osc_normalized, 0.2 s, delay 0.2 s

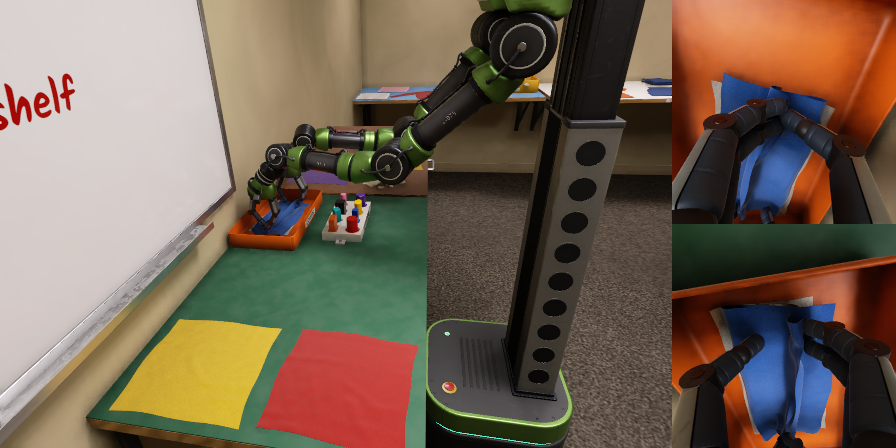R 731 -110 34, -1 0 -100, -100 5 1, 38, tips 0 -28 146, 12 26 147, -12 27 146. L 757 85 37, 4 0 -100, 100 7 4, 0, tips 0 6 143, 12 -6 145, -12 -7 145. Base. Camera 263 1164 614, 21 -86 -46, -98 -21 -6

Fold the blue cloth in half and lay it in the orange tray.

[0.000, 0.000, 0.000, 0.000, 0.000, 0.000, 0.41, 0.000, 0.000, 0.000, 0.000, 0.000, 0.000, 0.000, 0.000, 0.000, 0.036, -0.002, 0.002, 0.000, -0.027, 0.000, 1.00, 0.000, 0.000, 0.000, 0.000, 0.000, 0.000, 0.000, 0.000, 0.000, 0.000, 0.000, 0.000]
